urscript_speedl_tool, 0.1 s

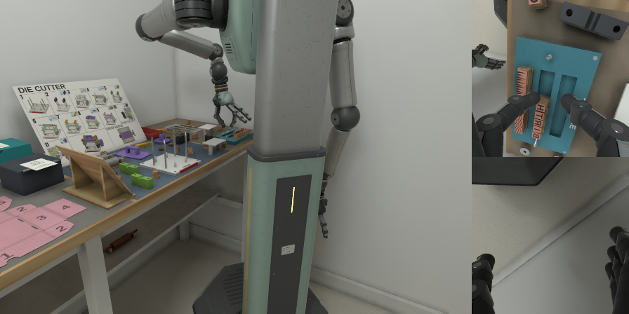R 390 774 1201, 5 100 2, -42 0 91, 126, tips 0 -75 145, 23 74 147, 0 74 147, -23 74 147. L -32 310 1306, 18 98 -8, -89 20 41, 23, tips 0 21 145, 23 -100 132, 0 -20 147, -23 -102 129. Base. Camera 1207, 1 34 94, 100 -2 0

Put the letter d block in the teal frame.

speedl(in_tool([0.003, 0.000, -0.003, 0.00, 0.00, 0.00]), a=5) # right
rq_move(0) # right
set_thumb([0.000, 0.000, 0.000]) # right
set_index([0.000, 0.000, 0.000]) # right
set_middle([0.000, 0.000, 0.000]) # right
set_ring([0.000, 0.000, 0.000]) # right
speedl(in_tool([0.265, 0.120, -0.025, 0.01, -0.03, -0.33]), a=5) # left
rq_move(208) # left
set_thumb([0.000, 0.000, 0.000]) # left
set_index([0.000, 0.000, 0.000]) # left
set_middle([0.000, 0.000, 0.000]) # left
set_ring([0.000, 0.000, 0.000]) # left
set_base([0.000, 0.000, 0.00])
